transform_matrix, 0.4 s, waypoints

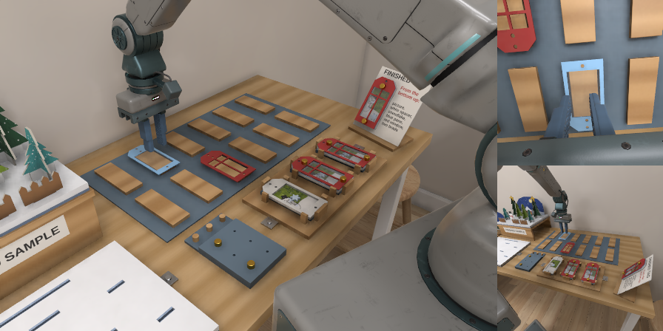R 652 194 51, -1 0 -100, -34 94 0, 22. Base. Camera -57 378 496, 71 -40 -58, -49 -87 1
matrix: -0.940 -0.342 -0.009 0.652 -0.342 0.940 -0.005 0.194 0.011 -0.001 -1.000 0.051; gripper: 0.022
base: 0.000 0.000 0.000

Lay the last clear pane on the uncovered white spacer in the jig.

matrix: -0.939 -0.343 -0.003 0.665 -0.343 0.939 -0.002 0.203 0.003 -0.001 -1.000 0.044
